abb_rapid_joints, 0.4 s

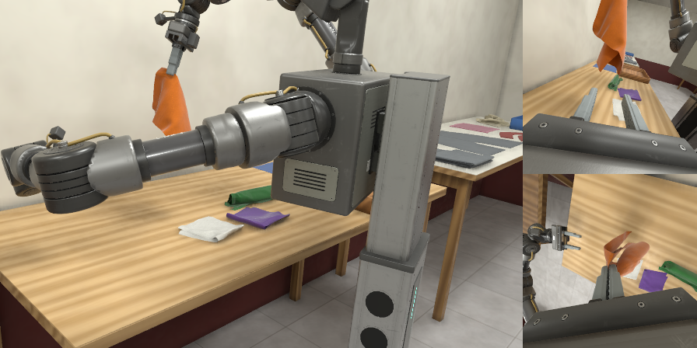R joints 143 7 -123 84 -41 52 -12, 544 -14 1230, 9 32 -94, 29 -91 -28, 2. L joints 70 52 -80 82 -28 64 53, 554 214 1011, -12 -99 -8, -99 12 0, 44. Torso joints 702. Base. Camera -280 1061 1346, 42 -86 -28, -89 -46 7
T_ROB_R: MoveAbsJ [142.7,7.0,-123.5,83.6,-41.4,51.9,-11.5], vmax, fine, tool0;
T_ROB_R: g_MoveTo 1.9;
T_ROB_L: MoveAbsJ [70.2,52.5,-79.8,82.0,-27.9,64.1,53.4], vmax, fine, tool0;
T_ROB_L: g_MoveTo 44.4;
Set_torso [702.1];
Set_base [0.0,0.0,0.0];

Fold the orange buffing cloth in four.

T_ROB_R: MoveAbsJ [142.1,6.7,-126.2,83.0,-37.1,55.6,-24.3], vmax, fine, tool0;
T_ROB_R: g_MoveTo 0.0;
T_ROB_L: MoveAbsJ [70.8,53.3,-80.7,83.6,-25.1,63.8,56.3], vmax, fine, tool0;
T_ROB_L: g_MoveTo 41.5;
